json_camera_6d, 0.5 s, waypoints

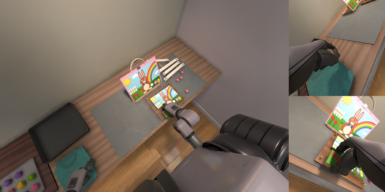R 164 119 766, -1 37 93, -60 -74 29, 46, tips 15 16 124, 23 76 125, 5 76 125, -12 42 56, -28 40 51. L -318 442 615, 1 37 93, 13 92 -37, 0, tips 33 -78 94, 26 -110 122, 5 -40 64, -11 -37 58, -27 -36 54. Base. Head -39 69. Camera 827, 0 -36 -93
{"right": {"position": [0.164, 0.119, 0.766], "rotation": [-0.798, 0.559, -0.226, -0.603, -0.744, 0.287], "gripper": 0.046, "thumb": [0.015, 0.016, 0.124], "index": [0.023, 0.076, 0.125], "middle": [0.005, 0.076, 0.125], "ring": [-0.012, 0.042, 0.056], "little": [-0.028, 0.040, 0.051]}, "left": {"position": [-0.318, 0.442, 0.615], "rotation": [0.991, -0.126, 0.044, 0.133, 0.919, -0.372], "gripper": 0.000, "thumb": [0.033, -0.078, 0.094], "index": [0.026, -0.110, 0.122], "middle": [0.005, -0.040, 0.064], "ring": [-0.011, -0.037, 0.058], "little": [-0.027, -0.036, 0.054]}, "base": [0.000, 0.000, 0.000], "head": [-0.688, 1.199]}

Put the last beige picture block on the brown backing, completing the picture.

{"right": {"position": [0.162, 0.118, 0.766], "rotation": [-0.796, 0.562, -0.225, -0.605, -0.742, 0.288], "gripper": 0.031, "thumb": [0.016, 0.034, 0.121], "index": [0.022, 0.067, 0.124], "middle": [0.005, 0.067, 0.123], "ring": [-0.011, 0.041, 0.057], "little": [-0.027, 0.039, 0.052]}, "left": {"position": [-0.319, 0.442, 0.614], "rotation": [0.991, -0.126, 0.044, 0.133, 0.919, -0.371], "gripper": 0.000, "thumb": [0.032, -0.079, 0.094], "index": [0.027, -0.109, 0.122], "middle": [0.005, -0.040, 0.064], "ring": [-0.011, -0.037, 0.059], "little": [-0.027, -0.036, 0.055]}, "base": [0.001, 0.001, 0.003], "head": [-0.687, 1.199]}
